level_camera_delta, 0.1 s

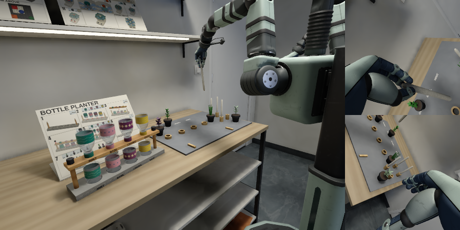R 652 85 1065, 0 100 1, -91 -1 42, 81, tips 13 -10 103, 18 89 104, 3 90 105, -11 90 102. L 171 21 1085, -2 100 3, 31 3 -95, 4, tips 13 -30 104, 20 -47 106, 4 -47 106, -9 -34 55. Base. Camera 1218, -2 28 96, 100 5 0

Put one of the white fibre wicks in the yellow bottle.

R502501501500500500500 L472498472501491501496t499492497i500502499m500506497r500500500 B500500500
